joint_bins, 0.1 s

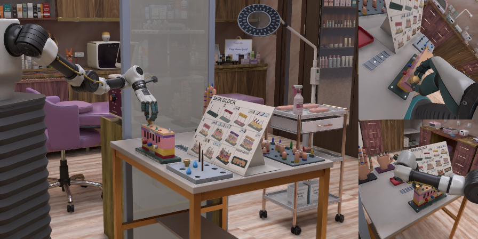R joints 52 5 38 -32 -105 110, 552 -387 160, -1 0 -100, -48 -88 0, 23, tips 16 26 125, 23 64 125, 6 64 125, -10 43 56, -22 42 51. Torso joints 438. Base. Camera -1437 -1454 588, 89 41 -19, 42 -91 0

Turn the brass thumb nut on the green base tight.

122 128 140 125 131 115 88 128 126 127 128 130 128 128 130 128 128 127 130 128 128 130 128 128 128 128
